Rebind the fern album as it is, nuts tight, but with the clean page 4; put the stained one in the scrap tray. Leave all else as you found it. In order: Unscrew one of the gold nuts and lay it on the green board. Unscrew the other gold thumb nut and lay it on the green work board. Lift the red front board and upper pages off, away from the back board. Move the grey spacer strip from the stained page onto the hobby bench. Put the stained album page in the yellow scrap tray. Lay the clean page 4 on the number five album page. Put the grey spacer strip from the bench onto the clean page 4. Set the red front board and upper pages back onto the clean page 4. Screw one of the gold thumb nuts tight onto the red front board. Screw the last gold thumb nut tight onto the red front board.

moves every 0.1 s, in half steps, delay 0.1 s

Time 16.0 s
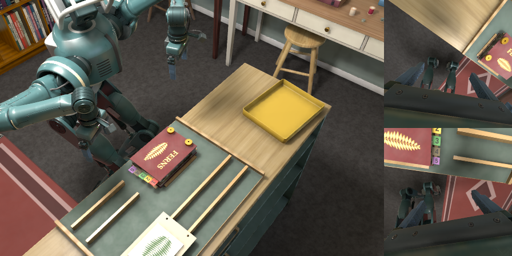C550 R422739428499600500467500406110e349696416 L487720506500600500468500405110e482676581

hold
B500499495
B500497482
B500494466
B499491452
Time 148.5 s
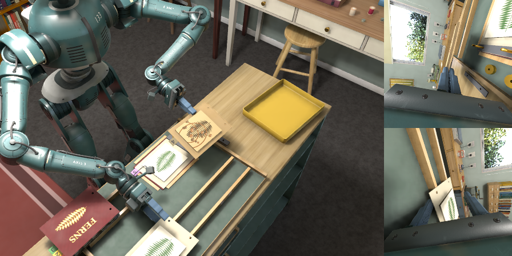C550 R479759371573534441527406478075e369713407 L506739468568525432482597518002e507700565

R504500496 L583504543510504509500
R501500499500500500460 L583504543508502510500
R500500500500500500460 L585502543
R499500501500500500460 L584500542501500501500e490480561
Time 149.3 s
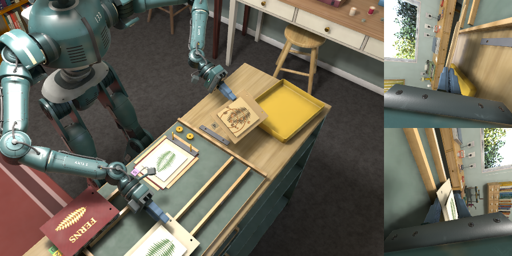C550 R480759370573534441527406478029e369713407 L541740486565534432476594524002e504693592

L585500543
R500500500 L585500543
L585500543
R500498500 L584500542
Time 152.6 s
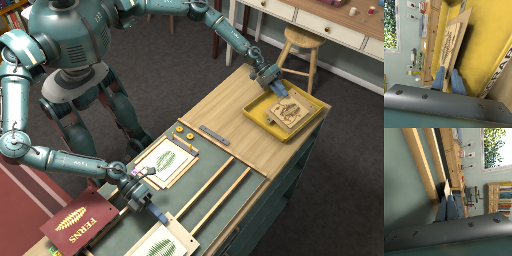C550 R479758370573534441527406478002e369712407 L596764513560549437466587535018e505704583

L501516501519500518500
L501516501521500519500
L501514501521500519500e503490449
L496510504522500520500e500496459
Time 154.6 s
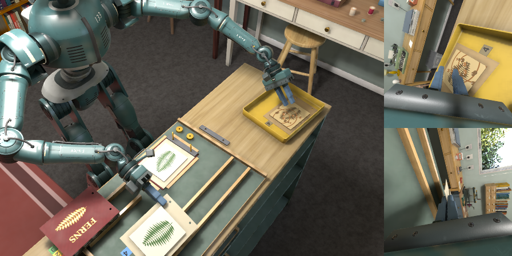C550 R478748385573534441526406478002e367708406 L596751491550561439440576526022e507695561

R493498597493500493500 L508458459474484498500
R494498598491500489500 L507458463474482498500
R494496598488500486500 L506462467475482501500
R493496597488500486500e532534518 L506466473476482502500
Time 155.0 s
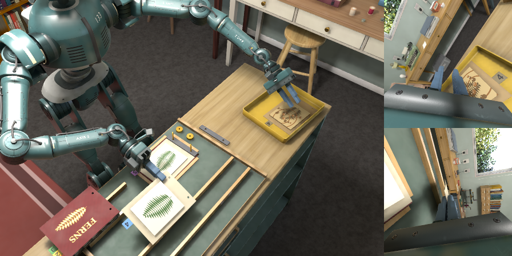C550 R477747407575526439520403484002e371715408 L598742482559547435439579502022e507693559

R493496597488500486500e536534522 L505468474479480502500
R493498597487500485500e542538528 L503470476479478505500
R493500597488500484500 L503474479478476507500
R493506597489500485500 L502480483479474508500
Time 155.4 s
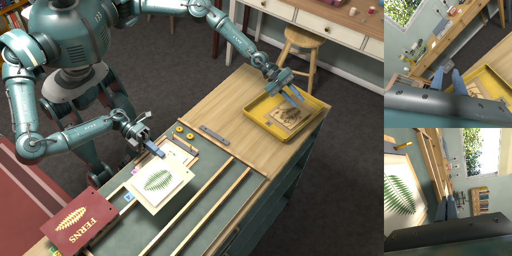C550 R475746428577511437509401493002e380723415 L599735476568538438438575479022e506687554

R493516594488502486500 L499482486482474511500
R495524577488502486500 L497486492484476512500
R496528561490500488500 L495492493485478513500
R498526541491500492500 L493502496488478513500
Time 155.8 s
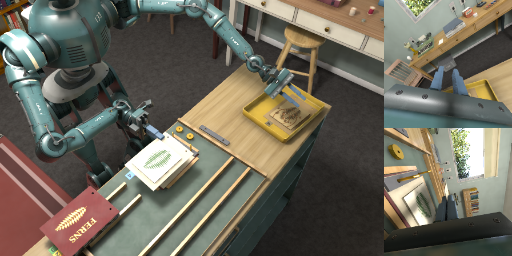C550 R474749446577499436499400501002e387732423 L598732473575536445438567459022e504681547

R500524524496500496500e514514521 L487504493488478516500
R499516510 L483510492489478517500
L480514495491476519500
R500502500 L474520495493476523500e497498492
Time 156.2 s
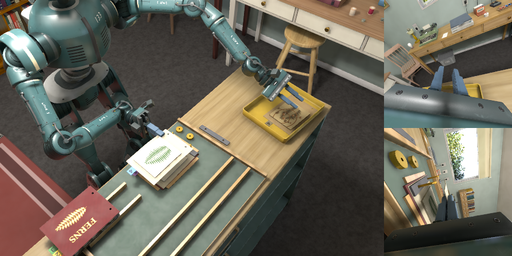C550 R473754452577493436495400505002e390736428 L595733472580541456440554441022e503679544

L470522497493478526500e499500501
L466528499495480526500e500502500
L459530495497480527500e499504499
L452532494498482528500e503512503
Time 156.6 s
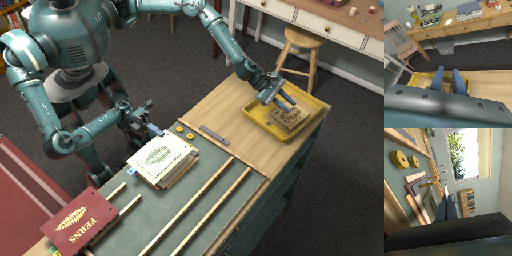C550 R473754452577493436495400505002e390736428 L588738472577555467442540429022e503679543

L447534495500484530500e505516507
L445534495501486528500e505520507
L445532495503488527500e503518503
L442530495504490528500
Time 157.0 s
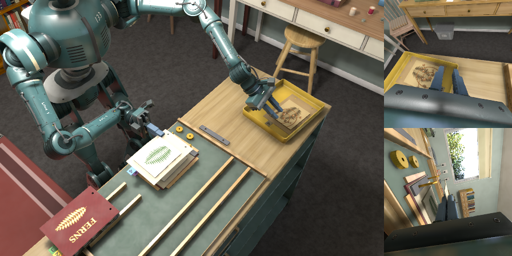C550 R473754452577493436495400505002e390736428 L576746470567571476443527423022e503683544

L437528494506492529500
L429528492507492531500
L422528494508492532500
L419526496508496532500
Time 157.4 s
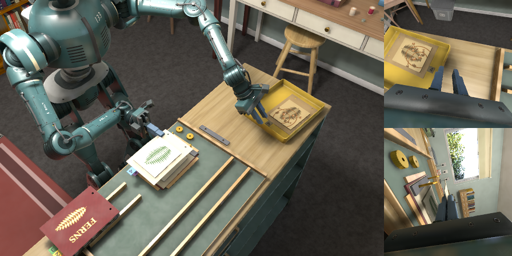C550 R473754452577493436495400505002e390736428 L561752469550585484443518420022e503684542

L421522495507498531500
L421516498510498531500
L418514498510500531500e497498486
L419510499510502531500
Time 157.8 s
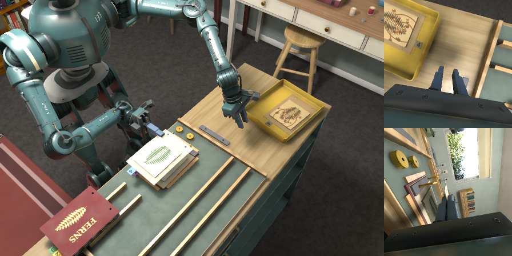C550 R473754452577493436495400505002e390736428 L546756468532594490442511419022e503685542

L425506502510504528500
L424502503511506529500
L420500505511506529500
L443498502508504521500
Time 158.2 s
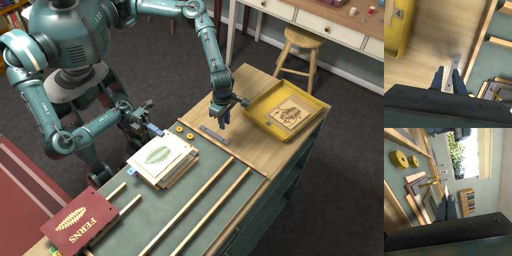C550 R473754452577493436495400505002e390736428 L526758469507600498437502422022e502685540

L479498502
L497500500
hold
hold
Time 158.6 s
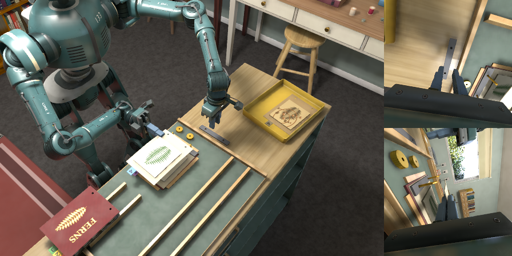C550 R473754452577493436495400505002e390736428 L521758469500600500436500423022e502685540

L503516500500500500509
L503534500
L501544499e497518489
L501548499e497520489
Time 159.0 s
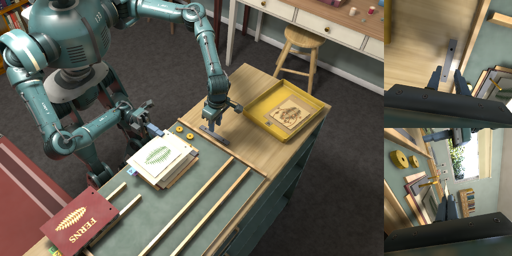C550 R473754452577493436495400505002e390736428 L521762469500600500436500423031e502687539

L503546500e497524492
L503540500e496520496
L500524500
L500512500
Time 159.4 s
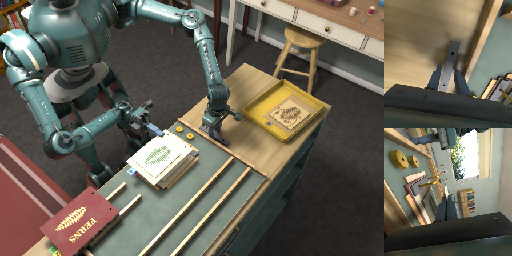C550 R473754452577493436495400505002e390736428 L522772469500600500436500423031e501692537

R500502500 L500506500
hold
L500500500500500500486
hold
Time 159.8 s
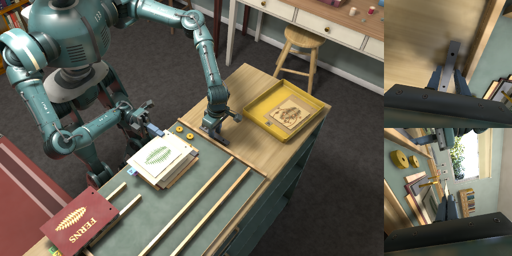C550 R473754452577493436495400505002e390736428 L522773469500600500436500423031e501693536

hold
hold
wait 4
L500482500
L500460500
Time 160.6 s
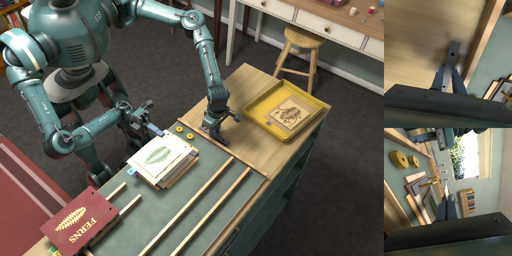C550 R473754452577493436495400505002e390736428 L522772469500600500436500423020e501692537

L499432499
L494412497501500501500
L475408488504500504500e494452497
L452420478508500510500e485456475
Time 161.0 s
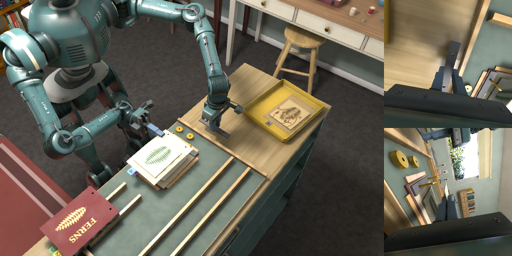C550 R473754452577493436495400505002e390736428 L521756468500600500436500423020e501683538

L429448465512500514500
L419476458513500515500
L433494466512500514500
L458498481508500510500
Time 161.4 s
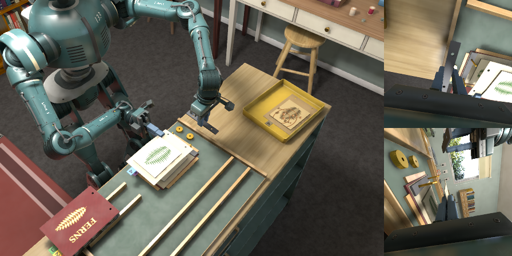C550 R473754452577493436495400505002e390736428 L507747462491599508436501423020e497681530

L481502494
L494502497
hold
hold
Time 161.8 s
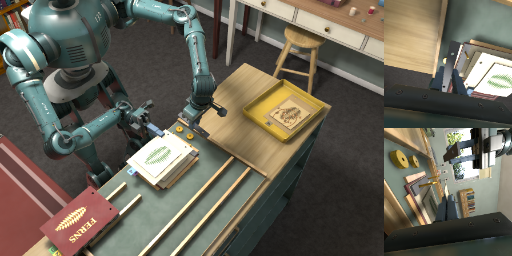C550 R473754452577493436495400505002e390736428 L501747459487599511436501423020e494682526

hold
R506502508499498499500
R512504516499496499500
R515506522500494500500
R517508523501494501500
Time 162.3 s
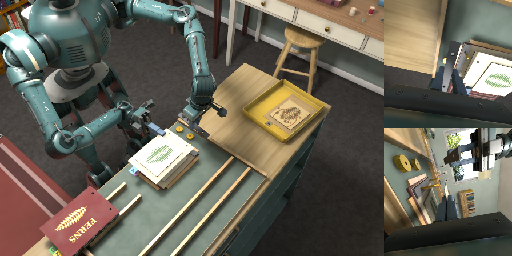C550 R475755454578492438494400505002e392737430 L501747459487599511436500423020e494682526

R512506516500496500500
R505502507500498500500
hold
hold
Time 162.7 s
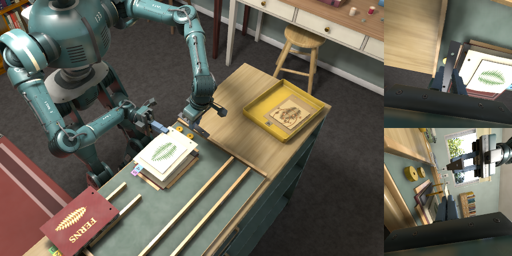C550 R477756457580493440495400505002e393737431 L501747459487599511436500423020e494682526

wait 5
R501502499
R501504499
R500510500
R499514501
